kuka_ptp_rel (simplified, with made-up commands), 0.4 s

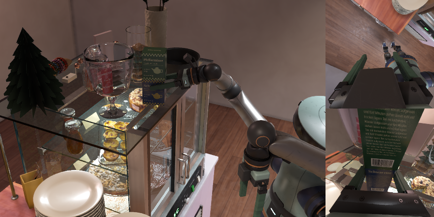R joints 145 56 -96 95 -117 85 51, 516 -376 1532, 90 -34 -28, -35 -94 0, 61. L joints 164 17 -146 58 -25 115 -161, 382 232 1453, 0 0 -100, 0 -100 0, 80. Torso joints 446. Camera 785 921 2199, -20 -84 -51, -97 22 1

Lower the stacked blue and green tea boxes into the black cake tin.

R: PTP_REL {A1 4.40, A2 1.84, A3 2.44, A4 -7.54, A5 1.20, A6 2.95, A7 -10.72}
R: GRIP(59.6)
